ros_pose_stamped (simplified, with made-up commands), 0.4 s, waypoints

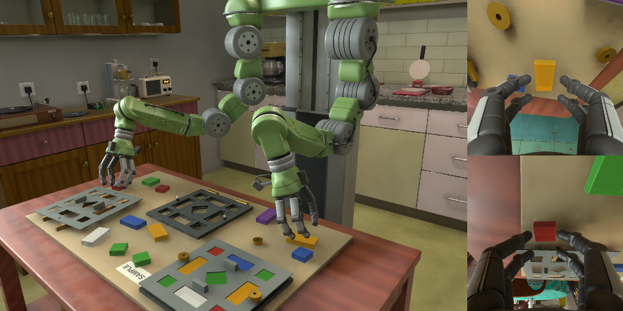R 528 -400 37, 40 9 -91, -23 97 0, 39, tips 18 -28 147, 18 27 147, -18 27 147, -18 -28 147. L 426 262 53, -7 33 -94, -98 -21 0, 45, tips 18 31 147, 18 -30 147, -18 -30 147, -18 30 147. Base. Camera 1101 660 480, -71 -64 -30, -66 75 -3
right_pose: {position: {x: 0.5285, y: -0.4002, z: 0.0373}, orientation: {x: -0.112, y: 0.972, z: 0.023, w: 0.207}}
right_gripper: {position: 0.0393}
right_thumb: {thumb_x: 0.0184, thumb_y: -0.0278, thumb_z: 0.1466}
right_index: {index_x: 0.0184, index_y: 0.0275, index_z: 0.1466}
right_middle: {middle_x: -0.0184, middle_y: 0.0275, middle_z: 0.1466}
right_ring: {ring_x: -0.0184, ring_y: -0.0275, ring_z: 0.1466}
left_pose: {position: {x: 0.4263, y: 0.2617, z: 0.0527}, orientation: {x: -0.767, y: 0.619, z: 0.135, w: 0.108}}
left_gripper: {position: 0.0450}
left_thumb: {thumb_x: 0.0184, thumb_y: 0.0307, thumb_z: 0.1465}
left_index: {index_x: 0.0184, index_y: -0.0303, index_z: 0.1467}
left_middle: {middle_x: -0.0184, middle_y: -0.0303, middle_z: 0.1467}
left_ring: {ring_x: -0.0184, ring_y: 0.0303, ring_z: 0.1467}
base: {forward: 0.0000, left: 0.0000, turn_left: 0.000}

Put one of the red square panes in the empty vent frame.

right_pose: {position: {x: 0.5281, y: -0.4003, z: 0.0330}, orientation: {x: -0.112, y: 0.971, z: 0.023, w: 0.208}}
right_gripper: {position: 0.0155}
right_thumb: {thumb_x: 0.0184, thumb_y: -0.0137, thumb_z: 0.1429}
right_index: {index_x: 0.0184, index_y: 0.0074, index_z: 0.1409}
right_middle: {middle_x: -0.0184, middle_y: 0.0076, middle_z: 0.1415}
right_ring: {ring_x: -0.0184, ring_y: -0.0076, ring_z: 0.1415}
left_pose: {position: {x: 0.4263, y: 0.2617, z: 0.0524}, orientation: {x: -0.767, y: 0.619, z: 0.135, w: 0.108}}
left_gripper: {position: 0.0457}
left_thumb: {thumb_x: 0.0184, thumb_y: 0.0315, thumb_z: 0.1467}
left_index: {index_x: 0.0184, index_y: -0.0307, index_z: 0.1467}
left_middle: {middle_x: -0.0184, middle_y: -0.0307, middle_z: 0.1467}
left_ring: {ring_x: -0.0184, ring_y: 0.0307, ring_z: 0.1467}
base: {forward: 0.0001, left: 0.0002, turn_left: 0.000}
